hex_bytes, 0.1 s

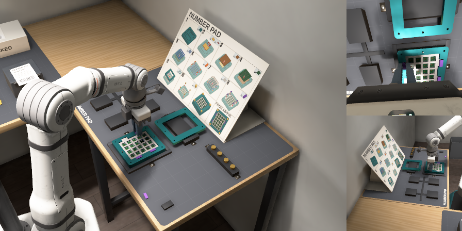R -118 950 932, 0 100 0, 55 0 -83, 9. Camera 985, 0 69 73, 100 0 0

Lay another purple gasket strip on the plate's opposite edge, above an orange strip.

800800800800800800CCD
